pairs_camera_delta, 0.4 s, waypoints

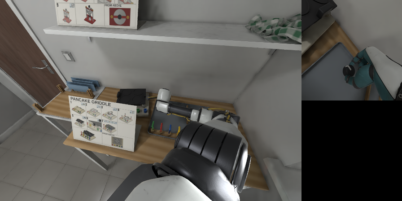R 105 29 840, 18 68 71, 5 -73 69, 15, tips 15 27 124, 17 69 125, 6 45 63, -10 43 56, -22 41 51. Base. Head -49 46. Camera 1556, 0 -69 -72

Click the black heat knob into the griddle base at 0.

position x=-38 y=+4 z=-13 rotation rx=-1.1 ry=-15.8 rz=-16.9 grip=-15 thumb thumb_x=+4 thumb_y=+27 thumb_z=-9 index index_x=+3 index_y=-28 index_z=-10 middle middle_x=+0 middle_y=+0 middle_z=+0 ring ring_x=+0 ring_y=+0 ring_z=+0 little little_x=+0 little_y=+1 little_z=+0 | base forward=+0 left=+0 turn_left=+0.0
